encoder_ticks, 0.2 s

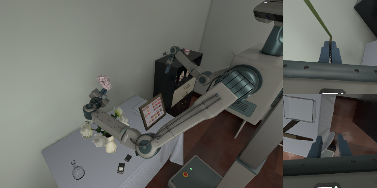R joints 48 -3 67 12 -108 -14, 749 -160 1092, 11 24 -97, 37 -91 -18, 34. L joints 24 47 65 -48 67 45, 682 507 1199, 65 -76 4, -46 -44 -77, 3. Torso joints 916. Camera -69 803 1715, 64 -50 -58, -62 -78 0
2598,2015,2813,2186,816,1885,34,2326,2580,2790,1500,2812,2563,3,916

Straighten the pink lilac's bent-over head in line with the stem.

2607,1989,2792,2294,854,1754,34,2424,2470,2752,1270,2949,2655,0,916
